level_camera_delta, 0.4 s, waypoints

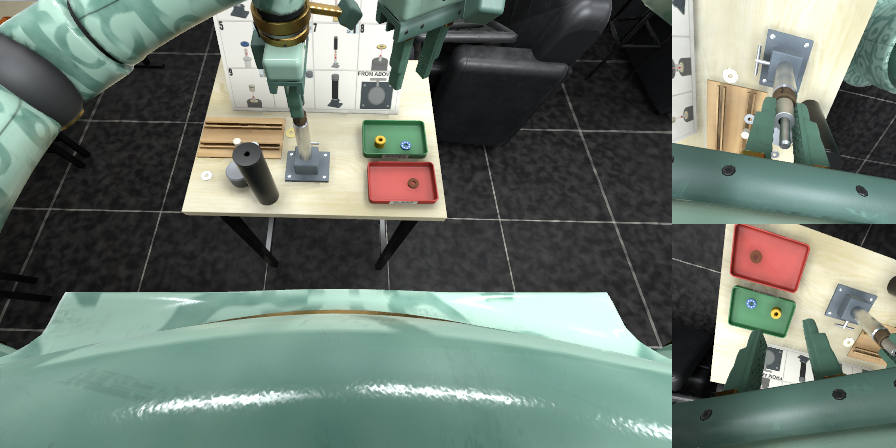R 105 277 338, 0 100 0, -88 0 -47, 37. L -66 352 354, 0 100 0, -2 0 -100, 17. Base. Head 0 69. Camera 1320, 0 93 36, 100 0 0

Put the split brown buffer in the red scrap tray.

R500500500500500500500 L500474499500500500495 B500500500
